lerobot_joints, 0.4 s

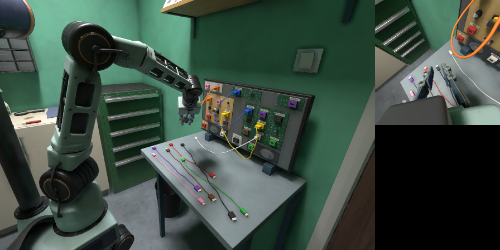R joints 50 14 47 107 36 45 -80, 562 86 175, 41 53 -74, 80 -60 1, 27. Torso joints 147. Base. Camera -14 -516 488, 65 67 -37, 72 -69 2
{"j1.pos": 49.9, "j2.pos": 13.7, "j3.pos": 47.5, "j4.pos": 106.9, "j5.pos": 35.7, "j6.pos": 45.2, "j7.pos": -79.9, "grip.pos": 20, "t1.pos": 146.7, "forward.pos": 0.0, "left.pos": 0.0, "turn_left.pos": 0.0}

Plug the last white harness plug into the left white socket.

{"j1.pos": 35.2, "j2.pos": 25.9, "j3.pos": 44.4, "j4.pos": 91.1, "j5.pos": 22.3, "j6.pos": 49.8, "j7.pos": -71.1, "grip.pos": 20, "t1.pos": 146.7, "forward.pos": 0.0, "left.pos": 0.0, "turn_left.pos": 0.0}
